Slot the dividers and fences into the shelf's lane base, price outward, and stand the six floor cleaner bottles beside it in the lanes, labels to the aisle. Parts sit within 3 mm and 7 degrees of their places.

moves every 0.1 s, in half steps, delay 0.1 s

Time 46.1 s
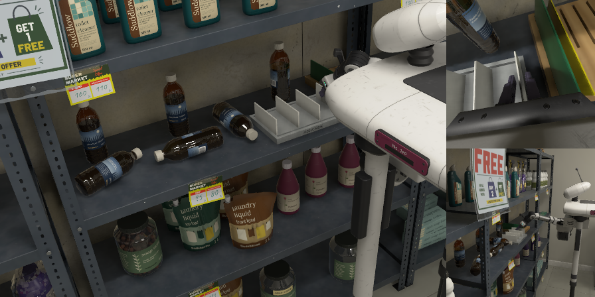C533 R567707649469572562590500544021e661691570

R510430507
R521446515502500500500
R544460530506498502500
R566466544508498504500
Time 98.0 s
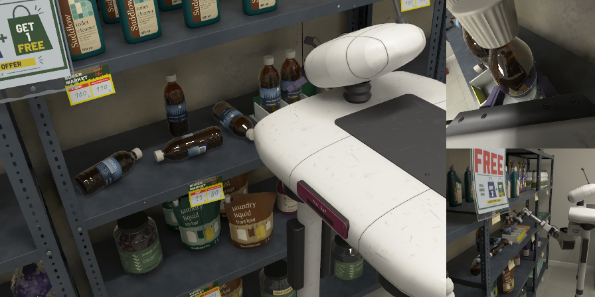C533 R534693639419558509510499599058e601700556

hold
hold
hold
hold
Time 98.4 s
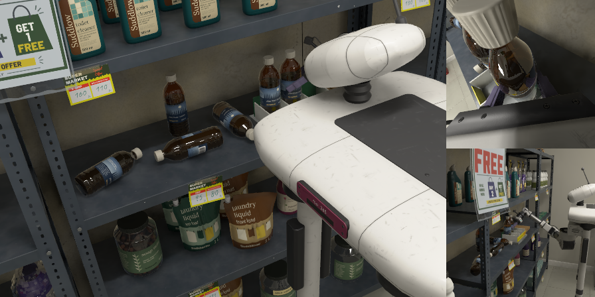C533 R534693639419558509510499599058e601700556

hold
R500498500500500500523
R500500500
hold
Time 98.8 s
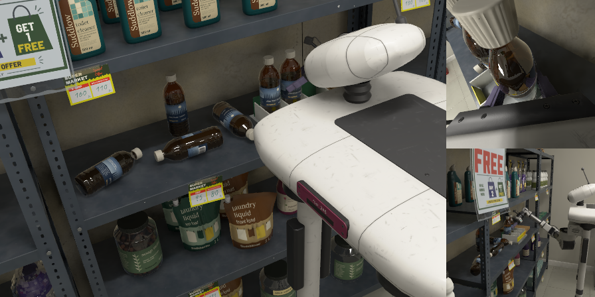C533 R534693639419558509510499599059e601700556

hold
hold
hold
R506498498
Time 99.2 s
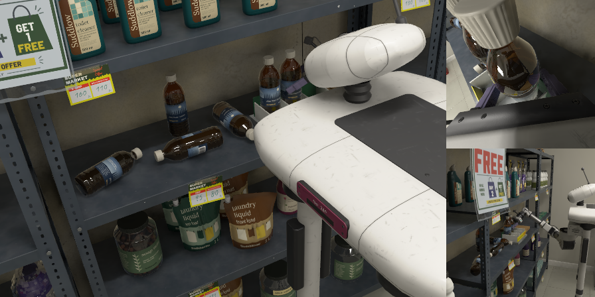C533 R534693639419558509510499599081e601700556

R530482498
R556466495
R565460490500502498500
R555462481500504500500
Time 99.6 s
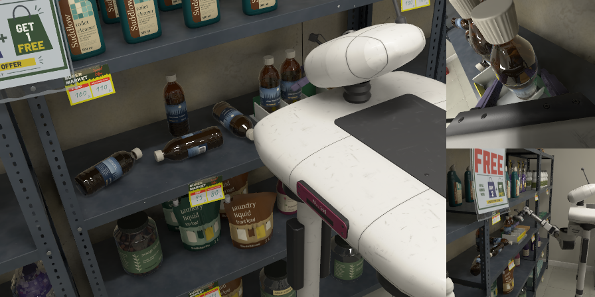C533 R541689639419558509511499599081e603696554

R538472466500508500500
R521482447498512500500
R500488428498518502500
R479490415500522502500
